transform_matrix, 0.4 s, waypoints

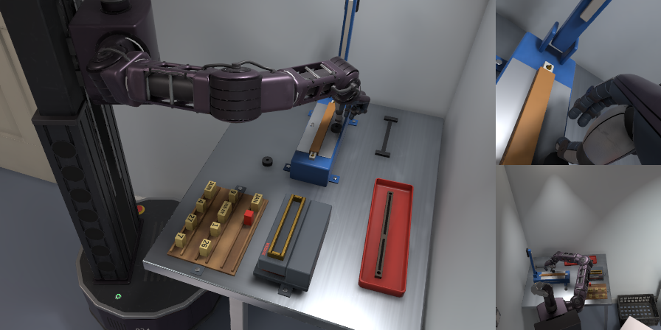R 581 -89 80, 0 0 -100, 61 79 0, 24, tips 18 25 103, 20 62 105, 6 62 105, -8 34 56, -18 33 50. Base. Camera 349 -996 778, 0 73 -68, 100 1 0
matrix: -0.793 0.609 -0.002 0.581 0.609 0.793 0.002 -0.089 0.003 0.001 -1.000 0.080; gripper: 0.024; thumb: 0.018 0.025 0.103; index: 0.020 0.062 0.105; middle: 0.006 0.062 0.105; ring: -0.008 0.034 0.056; little: -0.018 0.033 0.050
base: 0.000 0.000 0.000

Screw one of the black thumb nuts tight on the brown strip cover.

matrix: -0.794 0.608 -0.004 0.573 0.608 0.794 0.001 -0.111 0.004 -0.001 -1.000 0.078; gripper: 0.035; thumb: 0.008 0.014 0.105; index: 0.020 0.063 0.106; middle: 0.005 0.063 0.105; little: -0.017 0.032 0.050
